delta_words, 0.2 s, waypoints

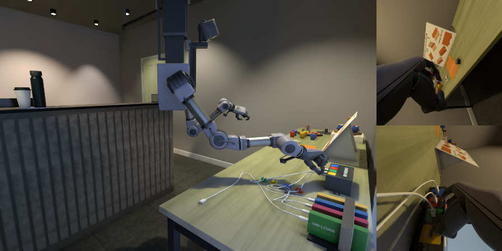R 641 365 848, 57 68 -46, 74 -17 65, 10, tips 16 29 108, 22 63 109, 5 45 63, -12 42 57, -28 40 51. L 453 209 1524, 49 73 48, -81 18 55, 15, tips 15 -26 108, 23 -67 109, 5 -44 74, -11 -40 66, -27 -38 60. Base. Camera 1239, 0 16 99, 100 0 0

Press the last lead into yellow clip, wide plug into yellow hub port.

R left 15 up 17 away 14 tipaway 0 open 3t500498500i500503501m500500506r500498506l500499505 L right 0t500500499i500500500m500500500r500500500l500500500 B500500500
